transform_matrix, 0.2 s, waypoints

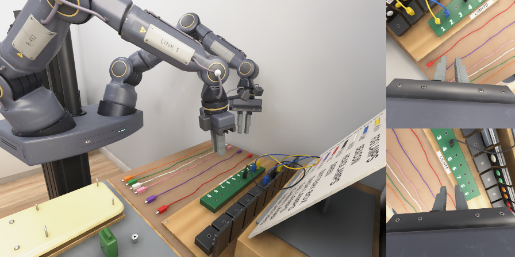R 589 59 142, 13 17 -98, 80 -60 0, 16. L 598 276 140, 12 -17 -98, -82 -58 0, 16. Base. Camera 760 -419 382, -45 83 -34, 86 50 7
right matrix: 0.585 0.801 0.126 0.589 0.784 -0.599 0.166 0.059 0.209 0.001 -0.978 0.142; gripper: 0.016
left matrix: 0.563 -0.818 0.121 0.598 -0.800 -0.576 -0.167 0.276 0.207 -0.003 -0.978 0.140; gripper: 0.016
base: 0.000 0.000 0.000

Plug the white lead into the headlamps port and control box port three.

right matrix: 0.554 0.831 0.043 0.565 0.829 -0.556 0.065 0.045 0.078 -0.001 -0.997 0.144
left matrix: 0.485 -0.874 0.037 0.588 -0.871 -0.487 -0.065 0.288 0.075 -0.001 -0.997 0.144
